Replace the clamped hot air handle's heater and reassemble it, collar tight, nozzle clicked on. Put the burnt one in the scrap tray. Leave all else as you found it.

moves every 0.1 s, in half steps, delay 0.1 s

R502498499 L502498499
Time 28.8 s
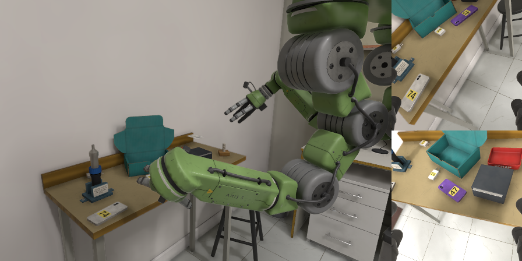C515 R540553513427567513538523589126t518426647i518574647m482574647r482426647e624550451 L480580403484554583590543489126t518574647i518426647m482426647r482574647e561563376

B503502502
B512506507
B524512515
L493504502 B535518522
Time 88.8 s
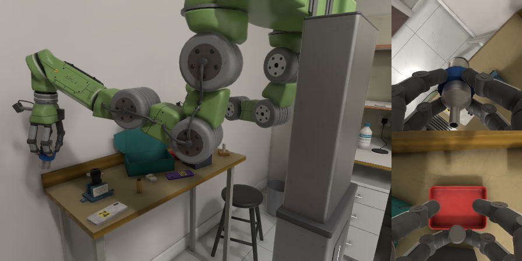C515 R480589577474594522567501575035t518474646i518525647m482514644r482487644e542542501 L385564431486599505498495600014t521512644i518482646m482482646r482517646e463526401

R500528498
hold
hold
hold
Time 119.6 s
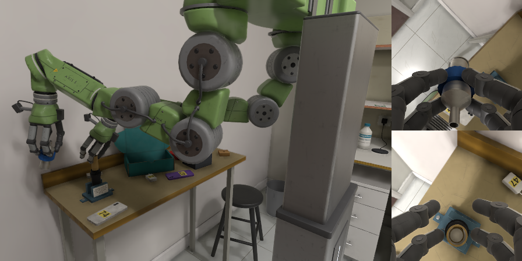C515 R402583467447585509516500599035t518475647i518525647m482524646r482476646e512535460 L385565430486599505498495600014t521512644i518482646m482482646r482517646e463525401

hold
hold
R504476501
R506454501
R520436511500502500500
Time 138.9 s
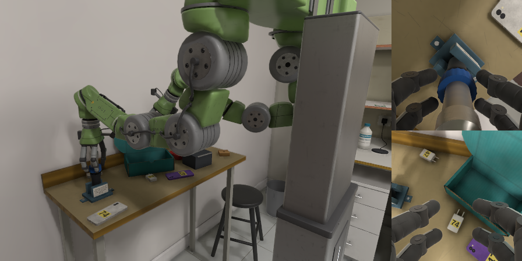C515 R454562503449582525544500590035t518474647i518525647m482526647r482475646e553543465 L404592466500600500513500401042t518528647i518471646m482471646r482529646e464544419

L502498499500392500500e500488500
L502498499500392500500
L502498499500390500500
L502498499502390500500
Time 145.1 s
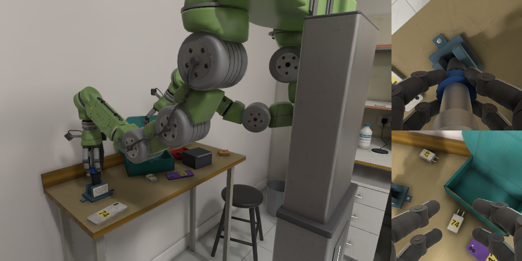C515 R454562503449582525544500590035t518474647i518525647m482526647r482475646e553543465 L405594466500600500482500598018t521515645i518481645m482482645r482518646e462555421

L502496499501496502500t498497498i500511496m500510496r500489495
L502496499500496500500t498512502i500492501m500492501r500508501
L502494500t498513502i500490501m500489501r500511501
L502494500500494500500t498512501i500490501m500488501r500510501
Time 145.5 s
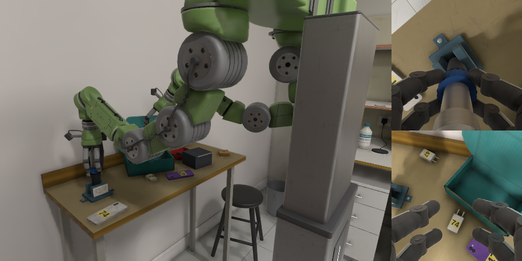C515 R454562503449582525544500590035t518474647i518525647m482526647r482475646e553543465 L405593466500600500480500598029t520522646i518478646m482479646r482522646e462555421

L504498499500474500500t499505500m500493500e498502500
L504500499500450500500t499500500i500498500m500498500r500502500
L502498499500422500500i500501500m500501500r500499500
L502496499500402500500t500499500
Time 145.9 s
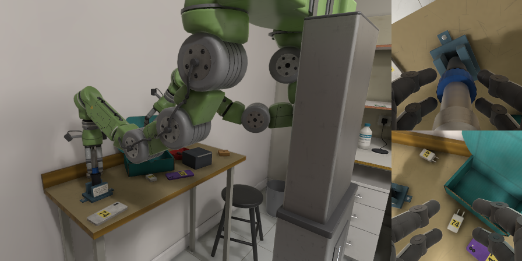C515 R454562503449582525544500590035t518474647i518525647m482526647r482475646e553543465 L405593466500600500456500590043t518529647i518470647m482470646r482530647e462555421

L502498499500392500500
L502498499500390500500e500494498
L502498499500392500500
L502498499500392500500
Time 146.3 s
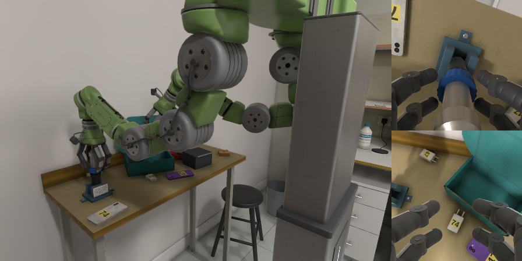C515 R454562503449582525544500590035t518474647i518525647m482526647r482475646e553543465 L405593466500600500405500533042t518529647i518471647m482471646r482529647e463553420

L502498500500390500500
L502498500500390500500
L502498499500390500500e500490498
L502498499502392500500
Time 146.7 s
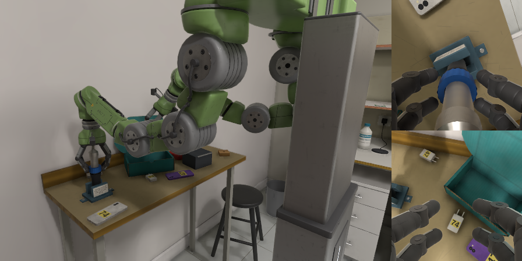C515 R454562503449582525544500590035t518474647i518525647m482526647r482475646e553544465 L405593466500600500416500446042t518529647i518471647m482471646r482529647e463550420

L502498499500392500500
L502498499500392500500
L502498500500390500500
L502500499502390500500e500488498
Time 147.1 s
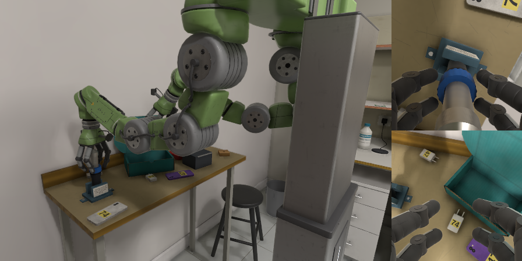C515 R454562503449582525544500590035t518474647i518525647m482526647r482475646e553544465 L405593466500600500479500402042t518529647i518471647m482471646r482529647e464547419

L502498499502392500500
L502498499500392500500
L502498499500390500500e500486502
L502498500500390500500
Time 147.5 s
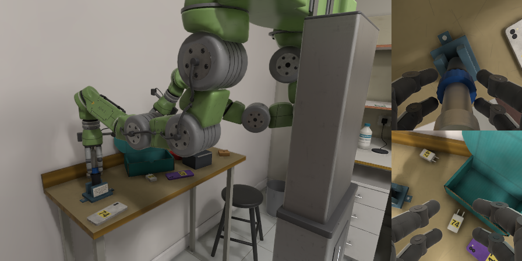C515 R454562503449582525544500590035t518474647i518525647m482526647r482475646e553543465 L405593466500600500547500412042t518529647i518471647m482471646r482529647e465545419

L502498500502392500500
L502498499502392500500
L503498497500390500500
L502498499500390500500e498486501
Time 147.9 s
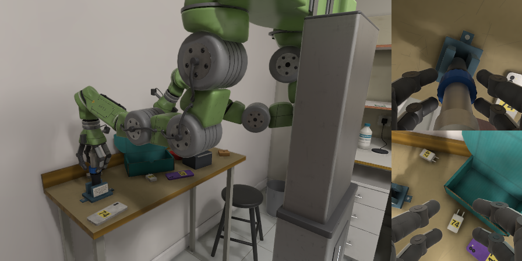C515 R454562503449582525544500590035t518474647i518525647m482526647r482475646e553543465 L405593466500600500596500472042t518529647i518471647m482471646r482529647e465541418

L502498500500392500500
L502498500502392500500
L502498499502390500500
L502498499500390500500
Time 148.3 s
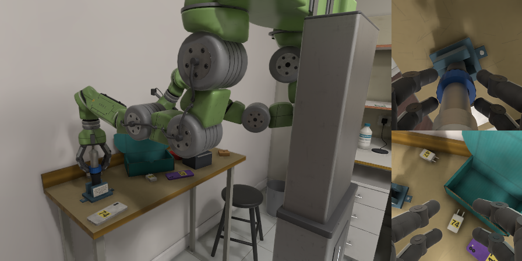C515 R454562503449582525544500590035t518474647i518525647m482526647r482475646e553543465 L405593466500600500582500558042t518529647i518471647m482471646r482529647e465537418

L502498499500392500500e498484501
L502498499500394500500
L502498499500408500500
L502496500500430500500
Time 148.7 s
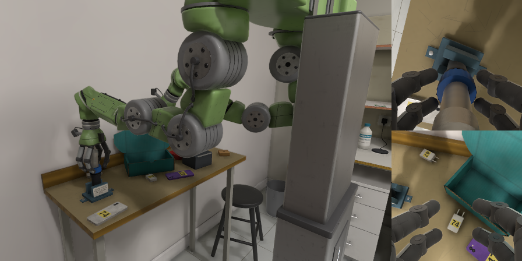C515 R454562503449582525544500590035t518474647i518525647m482526647r482475646e553543465 L405593466500600500521500598042t518529647i518471647m482471646r482529647e465533418

L502498500500460500500
hold
hold
hold
